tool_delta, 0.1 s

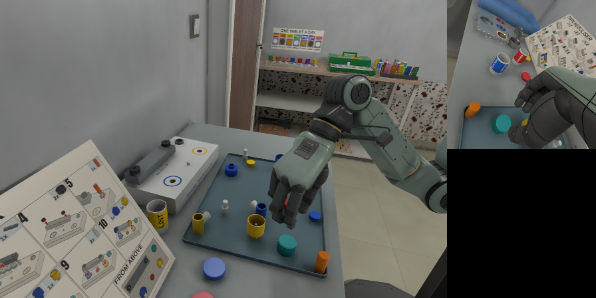R 164 381 422, -1 100 1, -76 0 -65, 36, tips 19 28 149, 31 84 150, 8 83 149, -13 49 80. Base. Camera 1291, 2 49 87, 100 -4 0

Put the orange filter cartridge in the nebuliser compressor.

R549496504500502479501t500500500i500500500m500500500r500500500 B500500500
